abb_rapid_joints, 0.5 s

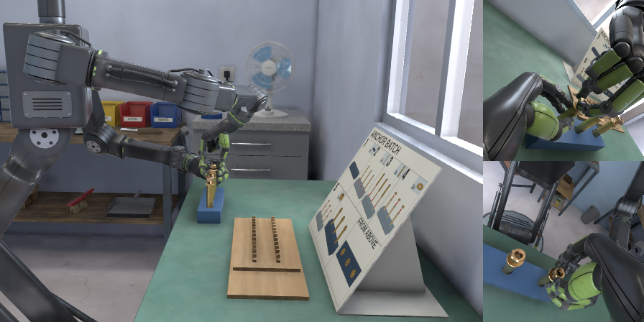R joints 77 5 -87 57 -65 96 75, 438 15 119, -3 0 -100, -93 38 3, 11, tips 16 34 124, 24 61 126, 5 57 124, -10 42 56, -22 42 51. L joints 9 29 -33 91 116 -32 -5, 440 23 78, -14 -98 -14, -99 14 0, 10, tips 15 -34 124, 25 -59 125, 6 -59 124, -10 -43 56, -22 -42 51. Torso joints 439. Base. Camera 186 -1312 441, 24 94 -23, 97 -24 2
T_ROB_R: MoveAbsJ [76.8,5.3,-87.1,57.1,-65.3,95.7,74.5], vmax, fine, tool0;
T_ROB_R: g_MoveTo 10.8;
T_ROB_R: Set_thumb [15.6,33.7,123.7];
T_ROB_R: Set_index [23.8,61.5,125.6];
T_ROB_R: Set_middle [5.4,57.4,124.2];
T_ROB_R: Set_ring [-10.4,42.2,56.0];
T_ROB_R: Set_little [-22.1,42.2,51.0];
T_ROB_L: MoveAbsJ [9.5,28.6,-32.6,91.0,115.7,-31.6,-5.1], vmax, fine, tool0;
T_ROB_L: g_MoveTo 10.1;
T_ROB_L: Set_thumb [15.5,-33.5,123.7];
T_ROB_L: Set_index [24.8,-58.7,125.5];
T_ROB_L: Set_middle [6.3,-58.6,124.2];
T_ROB_L: Set_ring [-10.1,-43.3,55.9];
T_ROB_L: Set_little [-22.1,-41.9,50.7];
Set_torso [439.0];
Set_base [0.0,0.0,0.0];

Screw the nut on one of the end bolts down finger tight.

T_ROB_R: MoveAbsJ [76.4,9.3,-86.6,62.3,-64.3,89.4,83.7], vmax, fine, tool0;
T_ROB_R: g_MoveTo 0.0;
T_ROB_R: Set_thumb [18.2,51.9,116.8];
T_ROB_R: Set_index [20.9,46.5,120.6];
T_ROB_R: Set_middle [5.5,51.5,122.2];
T_ROB_R: Set_ring [-10.6,42.4,55.8];
T_ROB_R: Set_little [-21.7,42.2,50.9];
T_ROB_L: MoveAbsJ [9.4,28.5,-32.7,91.0,115.7,-31.6,-5.3], vmax, fine, tool0;
T_ROB_L: g_MoveTo 0.0;
T_ROB_L: Set_thumb [17.5,-49.5,118.7];
T_ROB_L: Set_index [21.8,-47.7,121.5];
T_ROB_L: Set_middle [6.3,-53.6,123.2];
T_ROB_L: Set_ring [-10.3,-42.7,55.8];
T_ROB_L: Set_little [-21.6,-41.5,50.9];
Set_base [0.1,0.0,0.0];
